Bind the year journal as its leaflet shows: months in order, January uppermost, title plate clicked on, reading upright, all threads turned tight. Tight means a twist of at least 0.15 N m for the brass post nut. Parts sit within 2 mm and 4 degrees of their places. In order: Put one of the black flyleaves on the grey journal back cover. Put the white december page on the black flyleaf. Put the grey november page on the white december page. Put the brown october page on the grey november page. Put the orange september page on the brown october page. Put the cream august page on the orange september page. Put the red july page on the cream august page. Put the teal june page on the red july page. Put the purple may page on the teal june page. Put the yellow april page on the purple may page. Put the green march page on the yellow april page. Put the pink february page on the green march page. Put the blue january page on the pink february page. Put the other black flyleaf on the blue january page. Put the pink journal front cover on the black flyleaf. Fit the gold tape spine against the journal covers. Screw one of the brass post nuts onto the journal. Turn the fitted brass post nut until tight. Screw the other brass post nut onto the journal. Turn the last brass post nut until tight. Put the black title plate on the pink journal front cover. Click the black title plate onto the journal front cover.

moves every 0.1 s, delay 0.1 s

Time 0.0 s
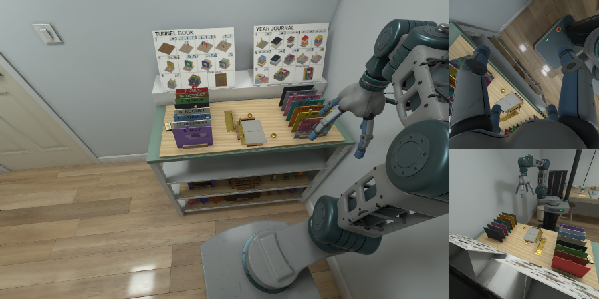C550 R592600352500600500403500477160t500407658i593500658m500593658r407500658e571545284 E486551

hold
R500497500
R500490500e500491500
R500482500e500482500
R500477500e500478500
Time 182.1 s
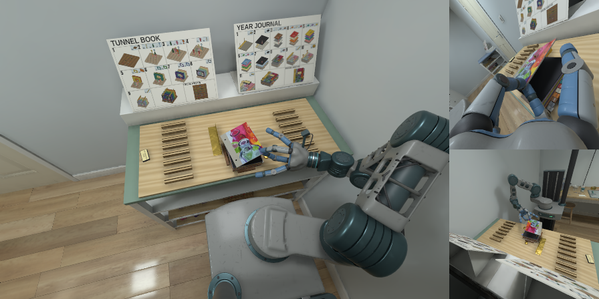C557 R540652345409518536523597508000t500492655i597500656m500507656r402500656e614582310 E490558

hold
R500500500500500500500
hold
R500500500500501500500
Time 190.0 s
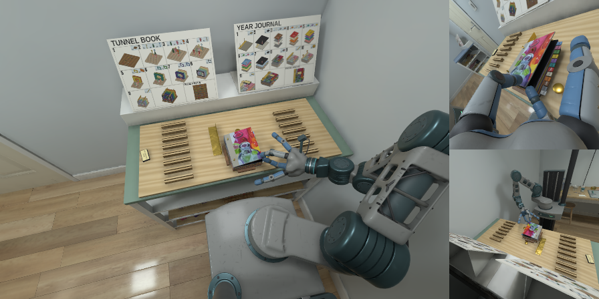C557 R543659342420543542545589495016t500483657i616500645m500517657r386500647e606569301 E490558

R506496497497498491500i508500493r490500492e482478482
R497485510505490488500e473473487
R487474524513480485500
R479476534516474484500r499500499
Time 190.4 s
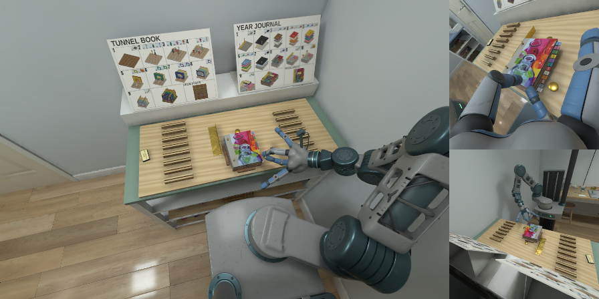C557 R542653346423554534560580509015t500483657i623500638m500517657r376500639e595559296 E490558

R474484538516473484500
R472490537516472484500i501500500
R471493535517472485500
R472495531517473485500
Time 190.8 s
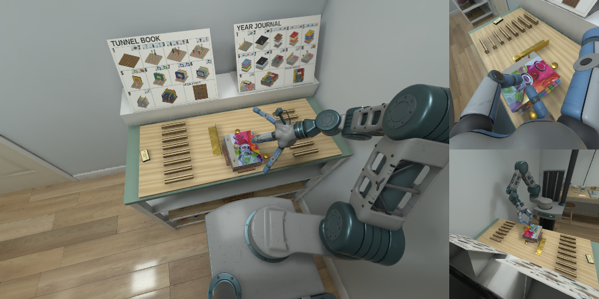C557 R531648361427566516563557552015t500482657i624500638m500517657r376500638e585555307 E490558

R474497527517474485500
R475499523517473485500
R478501519515475486500e480504513
R486501511510485491500e487504506
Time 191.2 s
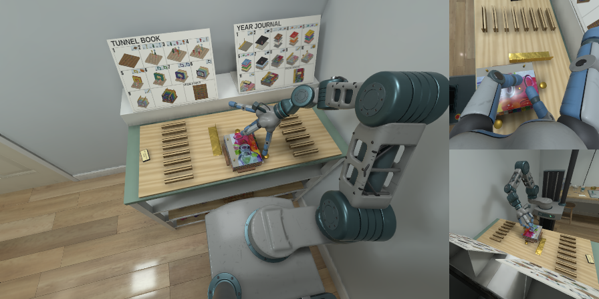C557 R521648371438579506545528585015t500482657i624500638m500517657r376500638e575555315 E490558

R495500503504495497500e495501502
hold
hold
Rt500499501m500501501
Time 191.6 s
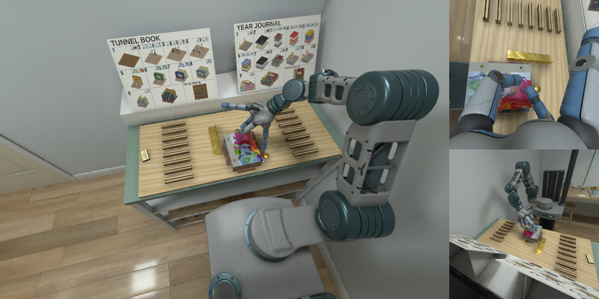C557 R520648372440580506541524588015t500482657i624500638m500517657r376500638e574555315 E490558

Rt500489504i496500503m500511504r504500503
Rt500465508i486500511m500536508r513500511
Rt500441504i476500516m500560504r523500516
Rt500439498i474500516m500565497r526500516
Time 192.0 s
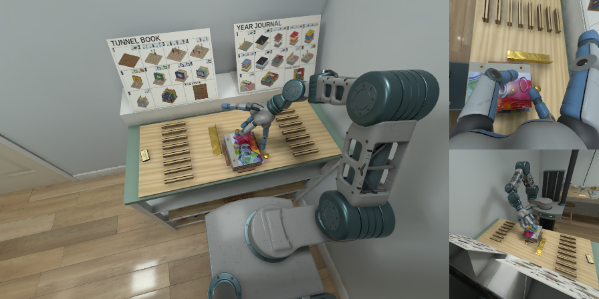C557 R520648372440580506541524588076t500451665i613500647m500546665r386500647e574555315 E490558

Rt500456493i480500511m500548493r520500511
hold
hold
hold
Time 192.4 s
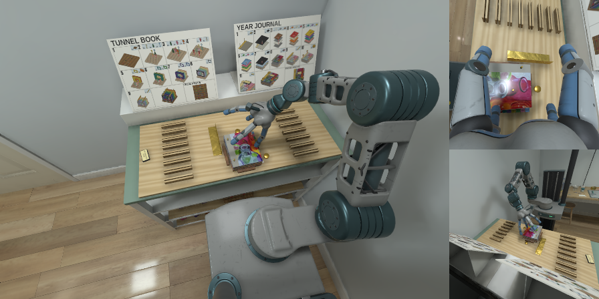C557 R520648372440580506541524588160t500407658i594500657m500592658r405500657e574555315 E490558

R491501508506488494500t500505499i493500500m500495499r507500500
R481502515512476489500t500512499i488500500m500489499r513500500
R475504518513471486500i489500500m500489500
R476505516512470486500t500511500i489500500m500489500r511500500
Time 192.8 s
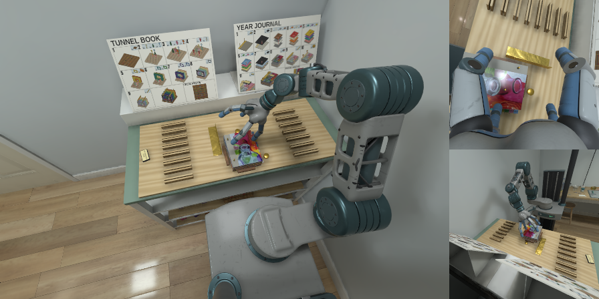C557 R514649377450587501517508598147t500417658i584500658m500584658r416500658e568556321 E490558

R476505516511470486500t500512500i489500500m500489500r511500500
R475507517511470486500t500512500i489500500m500489500r511500500
R474508516510469486500t500511500i489500500m500489500r511500500
R474509516509469486500t500512500i489500500m500489500r511500500
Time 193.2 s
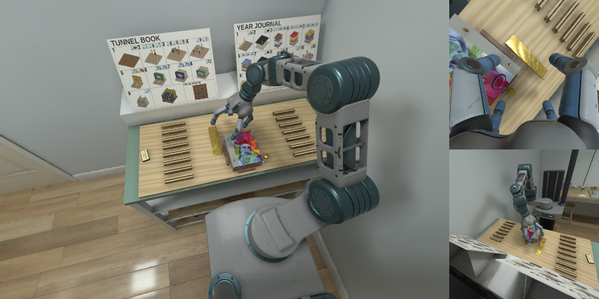C557 R504652384469595497471494596122t500431657i572500658m500572658r428500658e556560331 E490558

R474511518508470486500t500512500i489500500m500489500r511500500e464516520
R474512518508471487500t500512500i489500500m500489500r511500500e464519517
R478515515506473488500t500512500i489500500m500489500r511500500
R482518512505476489500t500512500i489500500m500489500r511500500
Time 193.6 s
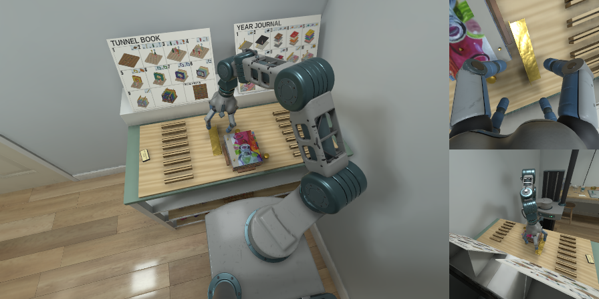C557 R494657391489599497432495573095t500445658i560500658m500560658r440500658e541567339 E490558

R488522509504481491500t500512500i489500500m500488500r511500500
R492522505503485493500t500512500i488500500m500488500r512500500
R497514502502492496500t500512500i488500500m500488500r512500500
Rt500513500i487500500m500487500r513500500
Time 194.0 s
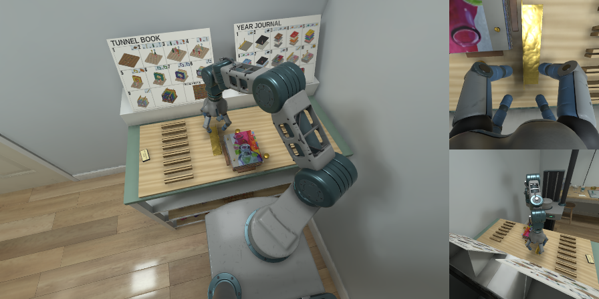C557 R491665394500600499417500556067t500460658i547500658m500546658r453500658e532572342 E490558

Rt500513500i487500500m500487500r513500500
R500500500501500500500t500513500i486500500m500487500r513500500
Rt500506500i487500500m500487500r513500500
Rt500505499i487500499m500487499r513500499
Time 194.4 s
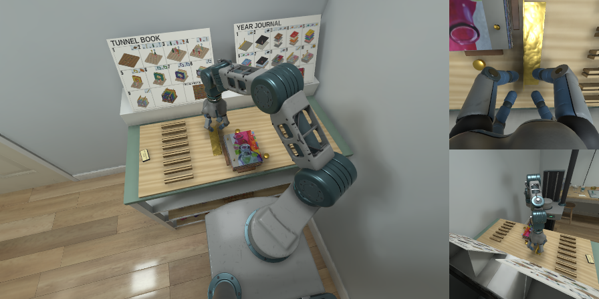C557 R491666394500600500417500556037t500475658i531500658m500532658r468500658e532572342 E490558

Rt500509496i486500495m500486495r514500495
Rt500502500i495500500m500495500r505500500
R501504500t500508497i487500494m500487494r513500494
R501511499t500515492i475500486m500475486r525500486
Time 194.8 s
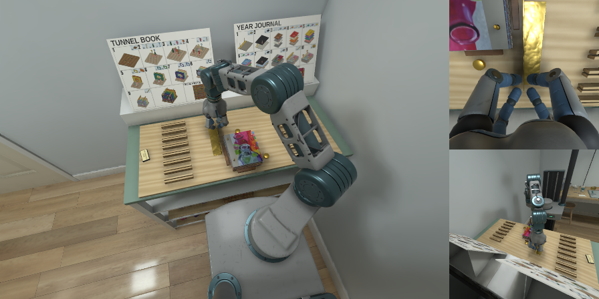C557 R491666394500600500417500556021t500480656i520500656m500520656r480500656e532572342 E490558

R501515499500501500500t500503499i495500498m500495498r505500498
R500513500t500492504i510500505m500510505r490500505
R501508500
R501505500i510500505m500510505r488500506
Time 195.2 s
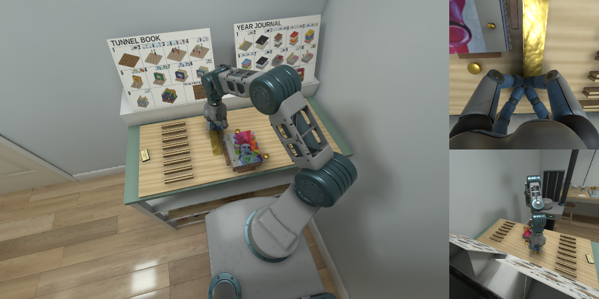C557 R491671394500600500418500557020t500479657i519500656m500519656r481500656e531574343 E490558

Ri504500502m500504502r495500502
Rr499500501
hold
Rt500505500i495500500m500495500r506500500
hold
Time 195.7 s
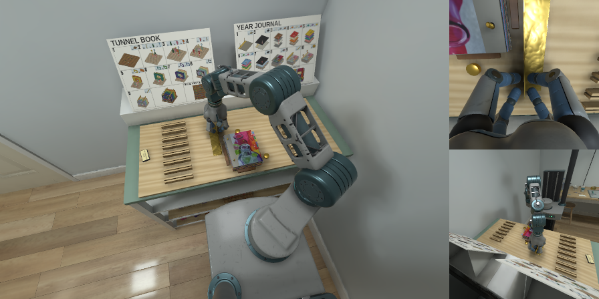C557 R491672394500600500418500557025t500478658i522500658m500522658r478500658e531574343 E490558

Rt500506500i495500500m500495500r506500500
Rt500506500i494500500m500495500r506500500
Rt500506500i495500500m500495500r506500500
Rt500506500i494500500m500495500r506500500
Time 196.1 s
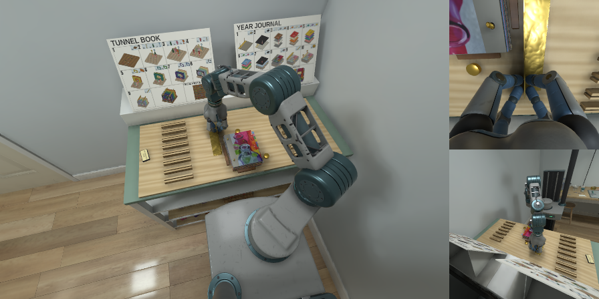C557 R491672394500600500418500557011t500486658i515500658m500516658r485500658e531574343 E490558

Rt500506500i494500500m500495500r506500500
Rt500501500i499500500m500499500r506500500
Rt500504498i495500497m500495497r505500497
Rt500507496i490500494m500490495r509500494
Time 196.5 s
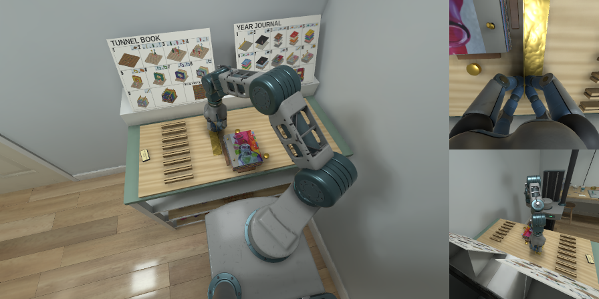C557 R491671394500600500418500557007t500488659i514500659m500514658r488500659e531574343 E490558

R496500497t500507495m500490494r510500493
R489499490m500491495
R484498483r509500495
R481499479500499499500t500506497m500492496
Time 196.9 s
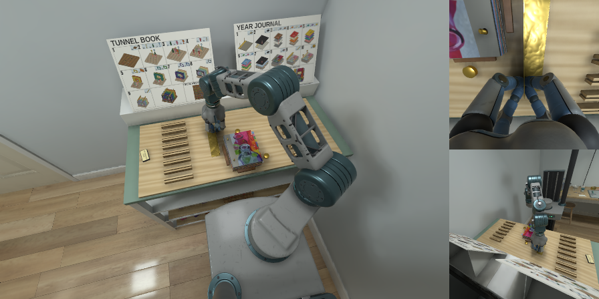C557 R487671390500600500418500557005t500489657i512500657m500512657r489500657e530573341 E490558

R483500479
R487501482
R492500488
R497500494
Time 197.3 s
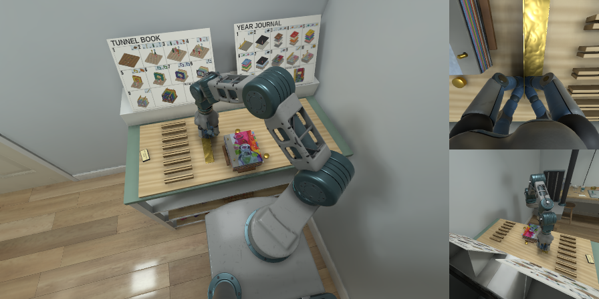C557 R482671383501600500417500556005t500489657i512500657m500512657r489500657e526572338 E490558

hold
hold
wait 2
Rt500503499i496500498m500496498r505500498
Rt500501500i501500500m500499500r499500500
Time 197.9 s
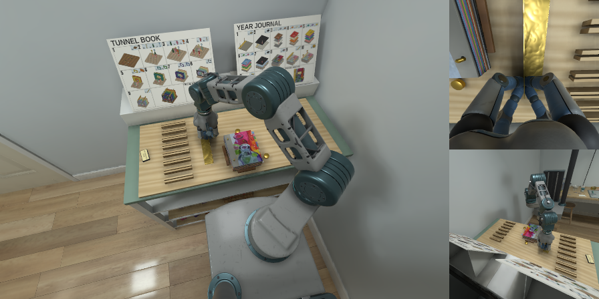C557 R482671382501600500417500556005t500488657i512500657m500512657r489500657e526571338 E490558

Rt500498500i502500500m500502500r498500500
Rt500496500i504500500m500504500r496500500
Rt500490499i509500499m500510499r490500499
Rt500489499i510500499m500511499r489500499
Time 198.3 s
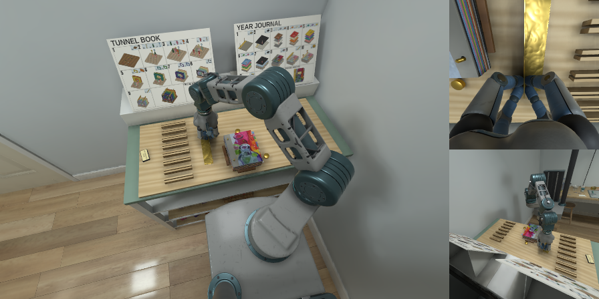C557 R482671382501600500417500556013t500484657i516500657m500517657r484500658e526571338 E490558

Rt500493500i507500500m500506500r492500500
Ri503500500r497500500
R500496500
R500490500500500501500t500501500e504499497
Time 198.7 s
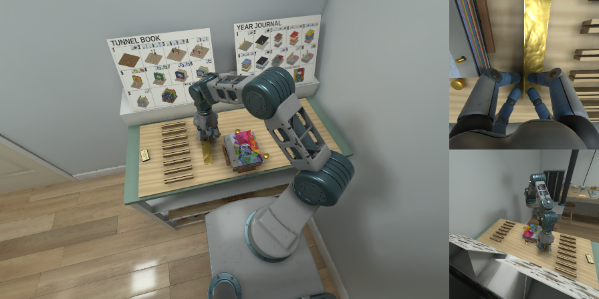C557 R482671382501600500417500556027t500477657i523500657m500523657r477500657e527571338 E490558

R500481501
R501472500
R500464500
R500458500
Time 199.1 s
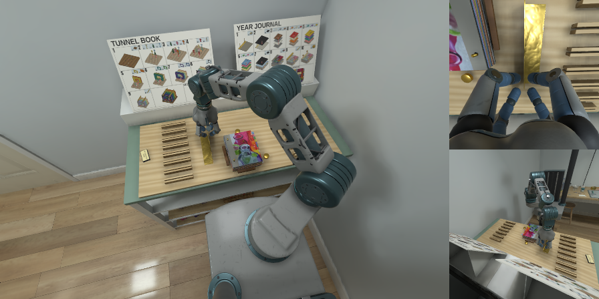C557 R482660382500600500417499556026t500478657i523500657m500523657r477500657e530567335 E490558

R500465500
R500483500
hold
hold
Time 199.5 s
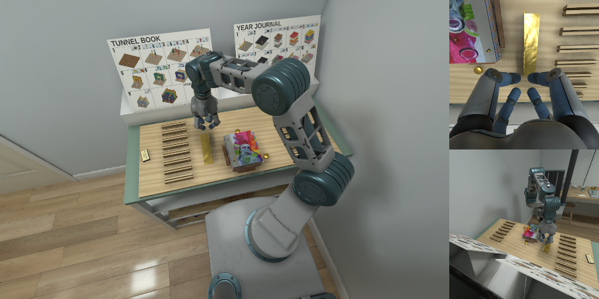C557 R482651382500600500417500556026t500478657i523500657m500523657r477500657e531564334 E490558

hold
Rt500496502i505500502m500503502r495500502
Rt500479506i526500507m500520506r474500506
Rt500454506i560500504m500546506r440500504
Rt500443500i580500491m500562500r420500491
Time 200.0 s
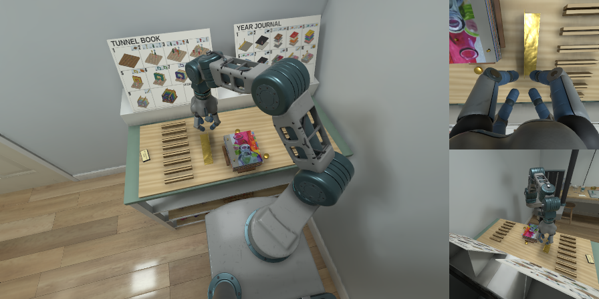C557 R482651382500600500417500556062t500458663i545500664m500539663r455500663e531564334 E490558

Rt500449495i576500477m500554495r424500478
Rt500470493i544500481m500534493r456500481
Ri520500487r479500487
Ri513500490r490500492
